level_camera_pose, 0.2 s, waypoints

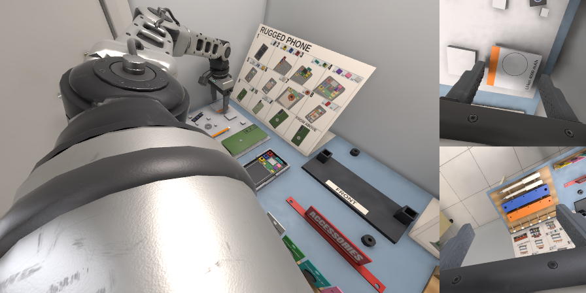R 333 -14 -256, 0 100 0, -40 0 92, 110. L 0 472 649, 0 100 0, -56 0 83, 72. Base. Head 66 49. Camera 507, 0 76 65, 100 0 0
R583497186500600500460500592110 L500618412500600500444500583072 B500500500 E500500

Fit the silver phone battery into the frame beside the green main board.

L500619412 E499500
